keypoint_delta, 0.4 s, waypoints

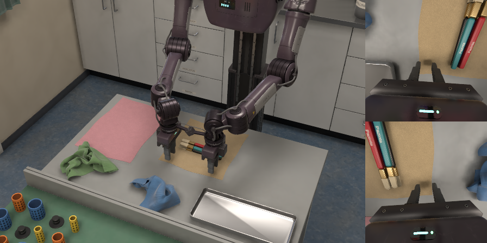R -62 1195 1320, 0 100 0, -42 0 -91, 31. L 95 1196 1247, 0 100 0, 42 0 91, 29. Base. Camera 2069, -1 62 78, 100 1 0

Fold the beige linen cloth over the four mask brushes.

R501520505500499499500499499 L501520502 B500500500
